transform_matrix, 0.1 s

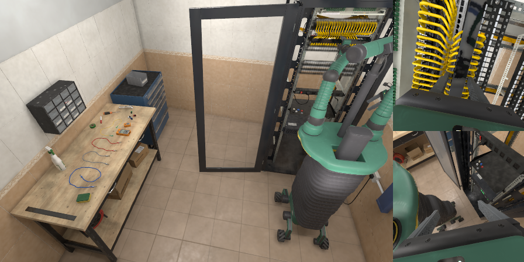R 355 -270 1341, 14 53 -84, 96 -29 -3, 110. L 680 -8 1724, 100 -2 0, 0 0 -100, 53. Base. Camera -1344 763 2442, 72 18 -67, 19 -98 -5
right matrix: 0.261 0.955 0.139 0.355 0.794 -0.295 0.531 -0.270 0.549 -0.028 -0.836 1.341; gripper: 0.110
left matrix: -0.024 -0.002 1.000 0.680 -1.000 0.003 -0.024 -0.008 -0.003 -1.000 -0.002 1.724; gripper: 0.053
base: 0.000 0.000 0.000

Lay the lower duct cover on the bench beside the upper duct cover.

right matrix: 0.261 0.955 0.139 0.355 0.795 -0.295 0.531 -0.270 0.548 -0.028 -0.836 1.341
left matrix: -0.024 -0.002 1.000 0.680 -1.000 0.003 -0.024 -0.007 -0.003 -1.000 -0.003 1.723; gripper: 0.013
